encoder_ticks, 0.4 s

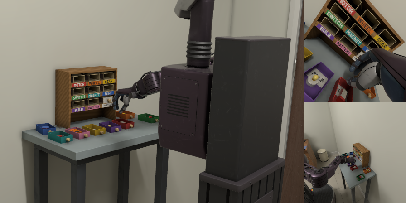R joints 105 66 -118 119 24 -53 87, 554 -250 922, 40 -2 -92, 92 -5 40, 12, tips 13 27 105, 20 52 105, 5 52 105, -8 34 55, -18 33 50. Torso joints 580. Base. Camera -572 975 1297, 61 -77 -20, -78 -63 5
3241,2795,709,3405,2324,1446,3035,12,13,27,105,20,52,105,5,52,105,-8,34,55,-18,33,50,580,0,0,2048

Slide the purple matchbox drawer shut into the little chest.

3304,2738,672,3436,2567,1391,2957,13,13,27,105,20,52,105,5,52,105,-8,34,55,-17,33,49,577,0,0,2048
